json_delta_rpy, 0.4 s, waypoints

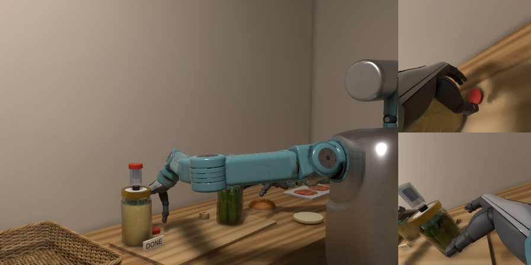R 501 236 114, -25 91 -34, 97 26 0, 96, tips 16 -12 123, 21 104 125, 4 106 126. L 472 599 65, 1 0 -100, -73 -68 0, 63, tips 15 -8 124, 21 -86 125, 4 -86 125. Base. Camera -959 930 529, 94 -32 -13, -32 -95 -1

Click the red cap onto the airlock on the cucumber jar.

{"right": {"position": {"x": -0.1, "y": -0.1, "z": 0.1}, "thumb": {"thumb_x": -0.1, "thumb_y": -0.3, "thumb_z": 0.3}, "index": {"index_x": 0.0, "index_y": 1.0, "index_z": 0.0}, "middle": {"middle_x": 0.1, "middle_y": 0.0, "middle_z": 0.0}}, "left": {"position": {"x": -0.5, "y": 0.7, "z": -9.1}, "rotation": {"roll": 0.0, "pitch": 0.2, "yaw": 1.6}, "grip": 0.67, "thumb": {"thumb_x": 0.1, "thumb_y": 0.3, "thumb_z": 0.0}, "index": {"index_x": 0.0, "index_y": -0.2, "index_z": 0.0}, "middle": {"middle_x": 0.0, "middle_y": -0.2, "middle_z": 0.0}}, "base": {"forward": -0.1, "left": -0.1, "turn_left": 0.0}}
